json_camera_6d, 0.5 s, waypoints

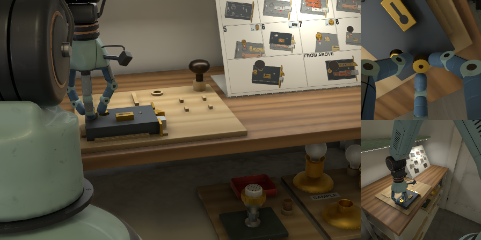R -182 -22 1027, 3 93 37, -82 23 -53, 25, tips 0 -21 147, 18 10 146, -18 10 147. Base. Camera 424, -3 -93 -38
{"arm": {"position": [-0.182, -0.022, 1.027], "rotation": [0.575, 0.286, -0.766, -0.818, 0.233, -0.527], "gripper": 0.025, "thumb": [0.000, -0.021, 0.147], "index": [0.018, 0.010, 0.146], "middle": [-0.018, 0.010, 0.147]}, "base": [0.000, 0.000, 0.000]}

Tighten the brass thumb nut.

{"arm": {"position": [-0.182, -0.020, 1.028], "rotation": [0.989, 0.017, -0.150, -0.145, 0.369, -0.918], "gripper": 0.025, "thumb": [0.000, -0.021, 0.147], "index": [0.018, 0.010, 0.146], "middle": [-0.018, 0.010, 0.147]}, "base": [0.000, 0.000, 0.000]}
